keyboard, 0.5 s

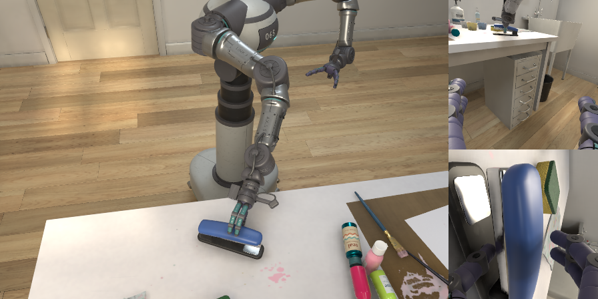R 28 659 442, -33 44 -84, -16 -90 -41, 42, tips 0 -27 96, 8 26 97, -8 26 97. L 327 653 1037, -59 7 -80, -80 -1 59, 83, tips 0 50 96, 8 -49 97, -8 -49 97. Camera 1455, 0 69 73, 100 -1 0

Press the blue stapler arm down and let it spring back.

R> d10 r14 w28 z14 thumb 0 -6 0 index 0 7 0 middle 0 7 0
